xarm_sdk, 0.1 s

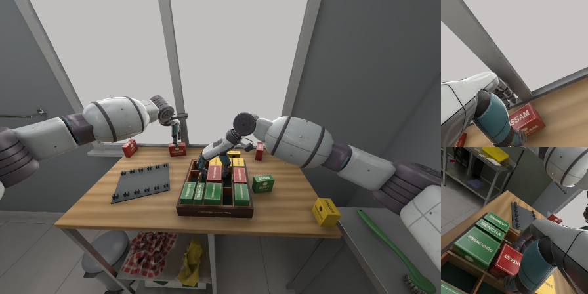R 690 45 998, 1 1 -100, 0 100 1, 54, tips 21 20 153, 30 94 155, 6 94 154. L 949 278 1007, -1 1 -100, -98 -17 1, 63, tips 21 -17 153, 30 -100 155, 5 -101 155. Base. Head 2 32. Camera 222 3 1423, 85 3 -53, 3 -100 0
right.set_servo_cartesian([690.5, 45.1, 998.0, 179.2, 0.8, 179.8])
right.set_gripper_position(387)
right.move_thumb(21.5, 19.6, 153.0)
right.move_index(30.3, 93.8, 154.6)
right.move_middle(5.7, 94.4, 154.4)
left.set_servo_cartesian([948.6, 278.1, 1007.0, 179.7, 0.5, -80.0])
left.set_gripper_position(453)
left.move_thumb(21.0, -16.6, 153.4)
left.move_index(29.7, -100.2, 155.1)
left.move_middle(5.4, -100.6, 154.8)
base.move(0.0, 0.0, 0.0)
head.move(1.9, 32.1)

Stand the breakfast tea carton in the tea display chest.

right.set_servo_cartesian([690.6, 45.1, 998.4, 179.2, 0.8, 179.8])
right.set_gripper_position(281)
right.move_thumb(22.4, 36.6, 150.3)
right.move_index(30.0, 82.6, 152.7)
right.move_middle(5.8, 88.3, 153.2)
left.set_servo_cartesian([948.2, 277.5, 990.7, 179.7, 0.6, -80.0])
left.set_gripper_position(399)
left.move_thumb(21.4, -19.8, 153.4)
left.move_index(29.7, -97.2, 155.0)
left.move_middle(5.4, -97.5, 154.8)
